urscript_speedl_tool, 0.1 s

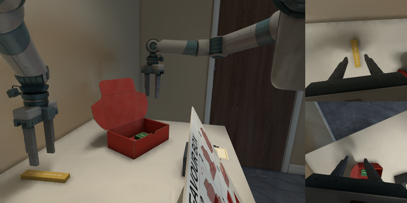R 1 209 1040, 0 100 -1, 73 -1 -69, 61. L -340 310 550, 0 100 0, 12 0 99, 66. Base. Camera 393, 0 23 97, 100 -2 0

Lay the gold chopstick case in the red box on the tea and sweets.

speedl(in_tool([-0.004, -0.003, 0.000, 0.00, 0.00, 0.00]), a=5) # right
rq_move(133) # right
speedl(in_tool([0.000, 0.000, 0.000, 0.00, 0.00, 0.00]), a=5) # left
rq_move(123) # left
set_base([0.000, 0.000, 0.00])
